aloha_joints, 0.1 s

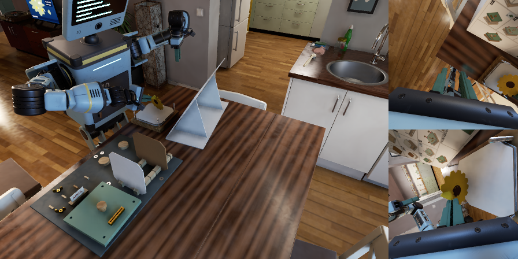R joints 123 38 -117 124 -33 15 37, 348 27 130, -4 87 -49, 2 -49 -87, 3. L joints 118 72 -71 126 118 -115 -93, 290 335 216, 1 -1 -100, 44 -90 1, 29. Torso joints 508. Base. Camera 1154 -691 780, -46 63 -63, 81 59 0
[2.066, 1.258, -1.233, 2.193, 2.055, -2.002, -1.621, 0.26, 2.154, 0.667, -2.034, 2.159, -0.575, 0.266, 0.647, 0.02, 0.508, 0.000, 0.000, 0.000]

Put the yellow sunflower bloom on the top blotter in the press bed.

[2.066, 1.258, -1.233, 2.193, 2.055, -2.001, -1.621, 0.26, 2.101, 0.688, -2.051, 2.164, -0.603, 0.251, 0.607, 0.05, 0.508, 0.000, 0.000, 0.000]
